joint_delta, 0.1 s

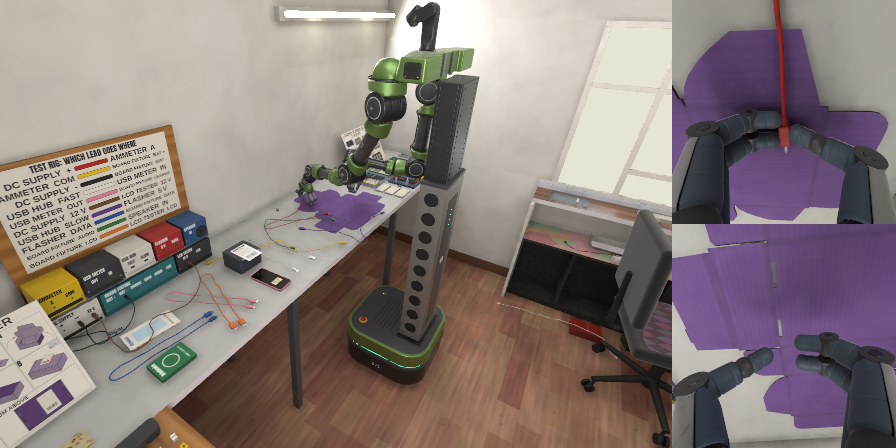R joints -20 -4 103 -39 -109 -79, 416 -168 871, 1 1 -100, 0 100 1, 20, tips 0 -19 129, 12 18 130, -12 18 130. L joints -21 24 55 -9 -41 -160, 621 12 801, -5 -7 -100, 99 -12 -4, 5, tips 0 12 126, 12 -10 129, -12 -10 130. Torso joints 717. Base. Camera -524 1483 1757, 47 -73 -50, -83 -55 2

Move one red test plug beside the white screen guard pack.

R488507497541464617499t500499499i500500500m500500500 L500490537506472494495t500495498i500503498m500505497
